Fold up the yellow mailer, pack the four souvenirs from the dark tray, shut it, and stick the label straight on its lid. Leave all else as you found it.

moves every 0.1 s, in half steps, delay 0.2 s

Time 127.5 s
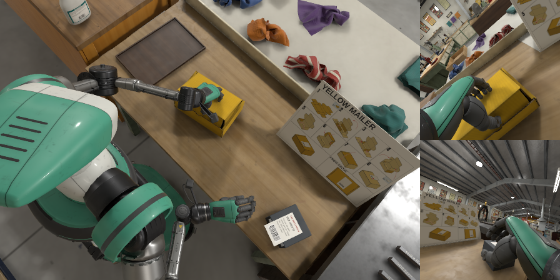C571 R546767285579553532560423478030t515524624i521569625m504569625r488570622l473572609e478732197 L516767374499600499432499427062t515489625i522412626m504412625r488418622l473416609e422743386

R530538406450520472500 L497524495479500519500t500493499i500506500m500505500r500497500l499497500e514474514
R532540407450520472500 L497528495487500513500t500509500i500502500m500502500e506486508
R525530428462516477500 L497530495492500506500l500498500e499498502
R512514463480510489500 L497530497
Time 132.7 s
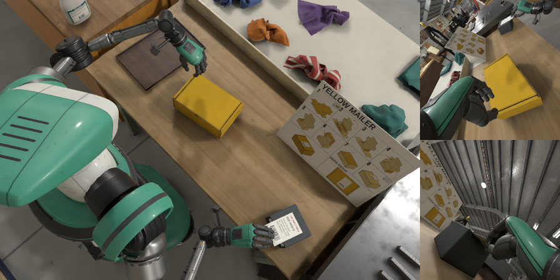C571 R567778259594532489533407514000t515540624i521553625m503551625r488547622l472549609e482736200 L497760407500600500414500550023t515472624i521434625m504434626r488433622l473431610e398730404

R494412501500498500500t500507498i500494498m500496498
R500402513
R503406531500496500500t500509497e508460484
R504432562497488503500t500508497i500495498e525480497
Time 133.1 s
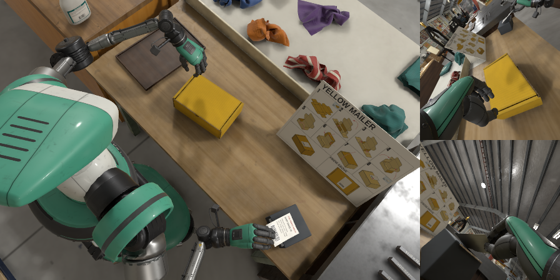C571 R565767259594532489533407514000t515541624i521552625m504551626r488547622l472549609e482728195 L497760407500600500414500550023t515472624i521434625m504434626r488433622l473431610e398730404

R502462592496480505500e544502513
R503480608495476506500e552520524
R502486612493476505500t500509497i499494498e558524530
R502490612495476506500t500511496m501495497e556528535
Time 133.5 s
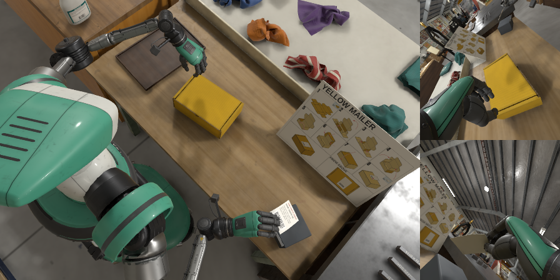C571 R566753270594534496534408518000t515541624i521552625m504551626r488547622l472549609e486723194 L497760407500600500414500550023t515472624i521434625m504434626r488433622l473431610e398730404

R502490612495476506500t500512495i499492497e551532539
R502490612494474508500e543536543
R500490614494474508500t500512496e536542547
R500490614497474507500e532546552
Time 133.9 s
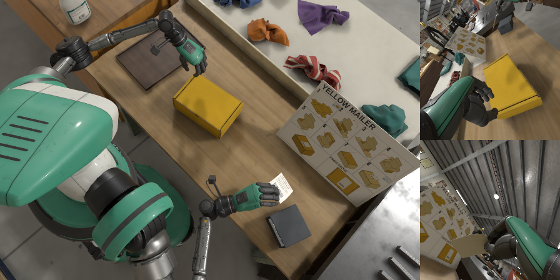C571 R566750294592538510534410527000t515541624i521552625m504551625r488547622l472549609e497730201 L497760407500600500414500550023t515472624i521434625m504434626r488433622l473431610e398729404

R499490612497474507500e530546558
R489494612494474508500e524544559
R476494609494476508500e518544564
R457498604498484506500e503556572
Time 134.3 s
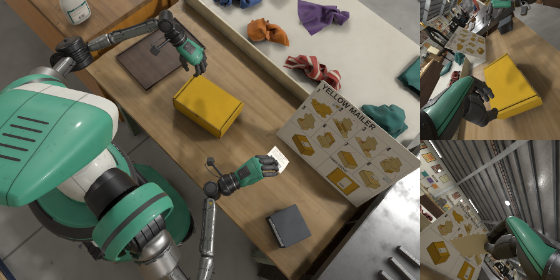C571 R566748317587543523533413536000t515541624i521552625m504551625r488547622l472549609e504739212 L497760407500600500414500550023t515472624i521434625m504434626r488433622l473431610e398730404

R442504597502492501500e487568582
R426506592e473568584
R416508584e466558583
R411506577e461550579
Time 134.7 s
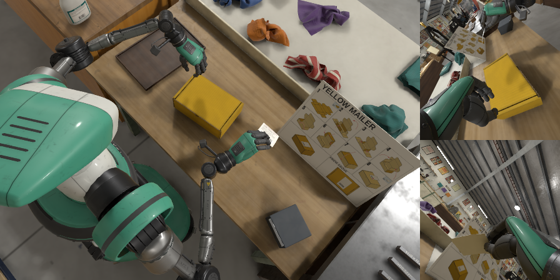C571 R558748339583547532532415542000t515541624i521552625m504551625r488547622l472549609e505751227 L497760407500600500414500550023t515472624i521434625m504434626r488433622l473431610e398730404

R411508575503498500500e460544578
R411508575e457538578
R413508576501500498500e456530580
R413508576501500498500e456522580
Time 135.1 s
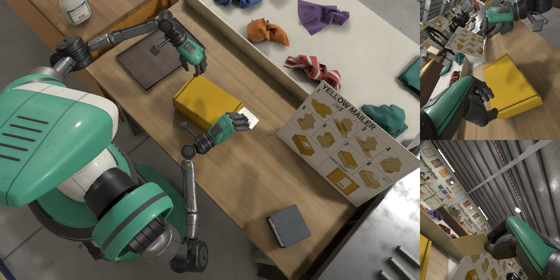C571 R540750355583546532531415542000t515541624i521552625m504551625r488547622l472549609e497762244 L497760407500600500414500550023t515472624i521434625m504434626r488433622l473431610e398730404

R412510573
R416516566
R422526558503498500500
R437542539
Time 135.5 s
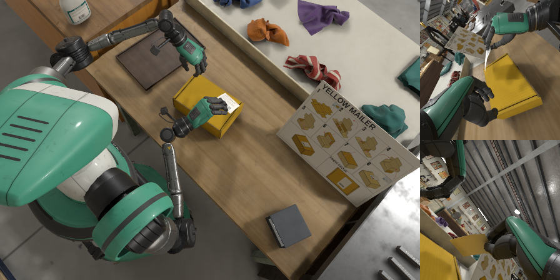C571 R522751371583545533530414541000t515541624i521552625m504551625r488547622l472549609e487767261 L497760407500600500414500550023t515472624i521434625m504434626r488433622l473431610e398730404

R454556519
R471556504
R483548496
R491542492
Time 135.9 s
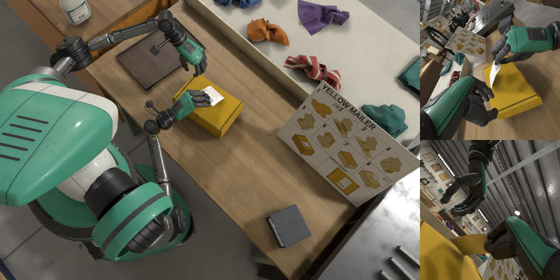C571 R509759379583544534530413540000t515541624i521552625m504551625r488547622l472549609e480768269 L497760407500600500414500550023t515472624i521434625m504434626r488433622l473431610e398730404

R494540492
R497524495
hold
R500500500
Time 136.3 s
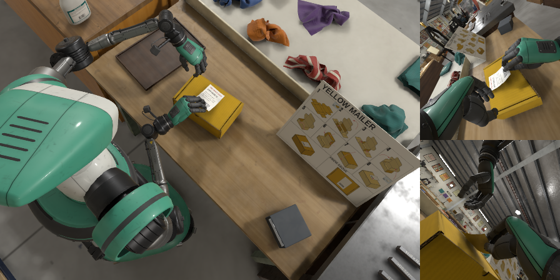C571 R506768378583544534530413540000t515541624i521552625m504551625r488547622l472549609e479768268 L497760407500600500414500550023t515472624i521434625m504434626r488433622l473431610e398730404

hold
hold
R501494498500496503500
R503490497502490504500
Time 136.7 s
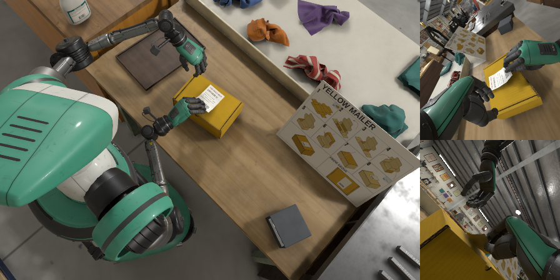C571 R506770378583544534530413540000t515541624i521552625m504551625r488547622l472549609e479768268 L497760407500600500414500550023t515472624i521434625m504434626r488433622l473431610e398730404

R504492495503488505500
R504496495505488507500
R503502497503490505500
R501506498503492503500
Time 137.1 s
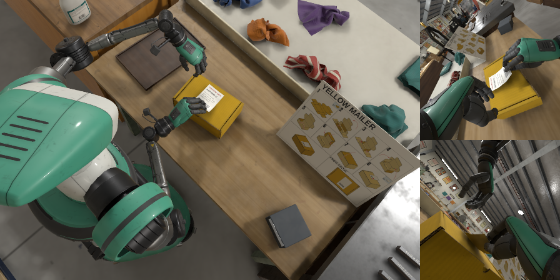C571 R506769378580546539530414540000t515541624i521552625m504551625r488547622l472549609e480768265 L497760407500600500414500550023t515472624i521434625m504434626r488433622l473431610e398730404

R501506498502496501500
hold
hold
R499500502500502500500 L530508478500502500500
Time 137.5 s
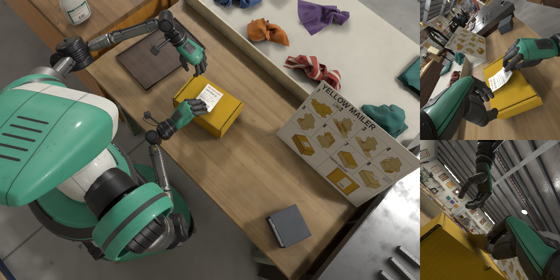C571 R507770378577547544530413540000t515541624i521552625m504551625r488547622l472549609e483768262 L497760407500600500414500550023t515472624i521434625m504434626r488433622l473431610e398730404

R497500503500504497500 L564514456
R497500503498506496500 L582518443
R497500503 L583520446500502500500
R497500503498504499500 L570528452
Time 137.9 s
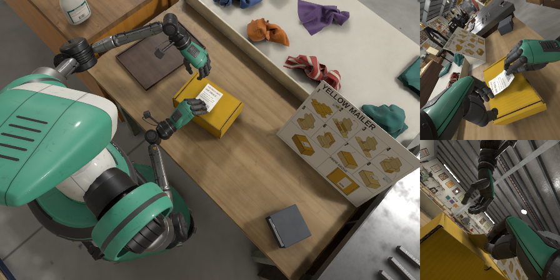C571 R506770378577546543530413540000t515541624i521552625m504551625r488547622l472549609e482768263 L503762403500600500414500551023t515472624i521434625m504434626r488433622l473431610e403731402

L554532462
R498498499500500500500 L532540477
L514544489
L504544495
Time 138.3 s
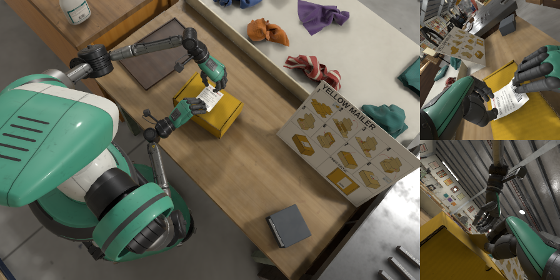C571 R506770378579546540530413540000t515541624i521552625m504551625r488547622l472549609e481768265 L517767394499600500415499552023t515472624i521434625m504434626r488433622l473431610e416732398

Rt499508497i500494498m500496498 L500538500
Rt500503499i500498499m500498499 L500522500
Rt500499500i500501500m500500499r500501500l500501500 Lt499500501
R502500501i500502500m500501500r500502500l500502500 Lt499498500m500501500
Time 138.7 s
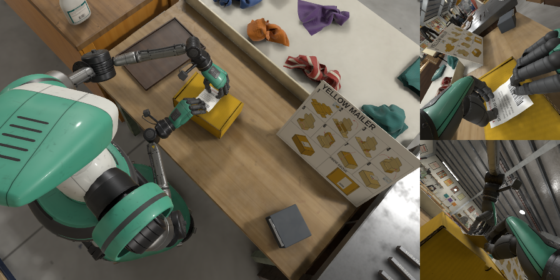C571 R506770378579546541530413540000t515541624i521552625m504551625r488547622l472549609e481768264 L519774392500600500415500552024t516472624i521434625m504434625r488433622l473431610e418735395

Rt500499500i500503500m500502500r500503500l500503500 Lt500493499i500503500m500502500
Rt500498500i500503500m500503500r500503500l500503500 L499516502t500488497i500506499m500503499
Rt500494500i500507500m500507500r500507500l500505500 Lt500489497i500505499
Rt500490500i500509500m500510500r500513500l499513500 Lt500493499i500502500m500501500
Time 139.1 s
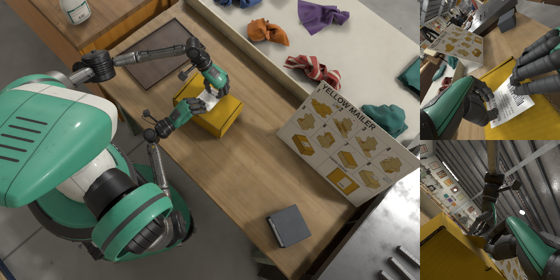C571 R506770378579546541530413540000t515539624i521554625m504553625r488549622l473551609e481768264 L519775392500600501415500552023t516472624i521435625m504434625r488433622l473431610e418735395

Rt500489499r500511500 Lt499501501i500498501m500498501
Rt500491499r500508500l500508500 L496512502t499505501i500496501
R498500499l501504500 Lt499506501
R492500494t499497500 Lt499507502i500495501m500497501
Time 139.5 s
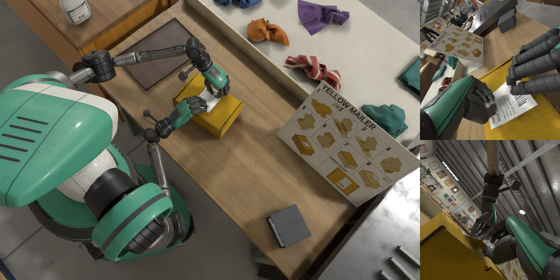C571 R506770378579546541530413540018t516530624i521562625m504562625r488561622l472562609e481768264 L520775392501600500415501552009t516463622i521440624m504438624r488433622l473431610e418735395

R489498486t498499500 Lt499507502
R482496480t497500500
R481496476t497501500 Lm500497502
R479496472t496502500e499500479 Lt497506501i500497501
